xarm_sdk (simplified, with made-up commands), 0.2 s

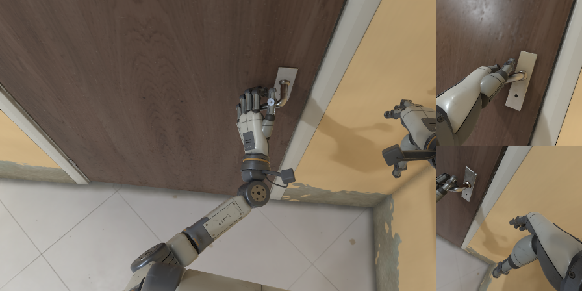R 432 -230 1105, 3 6 -100, 100 4 4, 96, tips 15 -12 123, 21 106 124, 4 106 125, -13 107 122, -28 104 102. L 567 -18 966, 82 -49 -28, -56 -61 -56, 0, tips 64 -96 80, 23 -80 105, 4 -84 111, -13 -78 105, -32 -69 91. Camera 90 76 1886, 37 3 -93, 8 -100 0
right.set_servo_cartesian([431.6, -230.3, 1104.5, 178.0, -3.5, 92.6])
right.set_gripper_position(850)
right.move_thumb(14.9, -12.0, 123.1)
right.move_index(21.1, 105.6, 124.2)
right.move_middle(3.9, 106.3, 125.3)
right.move_ring(-12.5, 106.7, 121.6)
right.move_little(-28.2, 104.4, 102.2)
left.set_servo_cartesian([566.9, -17.6, 966.0, -116.7, -50.8, -99.5])
left.set_gripper_position(0)
left.move_thumb(64.4, -95.6, 79.7)
left.move_index(22.8, -80.1, 104.7)
left.move_middle(4.4, -84.1, 111.1)
left.move_ring(-13.4, -78.1, 105.4)
left.move_little(-31.7, -69.0, 91.1)

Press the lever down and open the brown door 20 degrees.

right.set_servo_cartesian([431.8, -230.8, 1104.3, 178.0, -3.5, 92.6])
left.set_servo_cartesian([561.0, -20.8, 963.2, -116.3, -51.8, -100.4])
left.move_thumb(64.0, -96.2, 79.5)
left.move_index(22.8, -80.8, 105.5)
left.move_middle(4.4, -84.0, 111.1)
left.move_ring(-13.4, -78.0, 105.3)
left.move_little(-31.7, -66.1, 91.1)
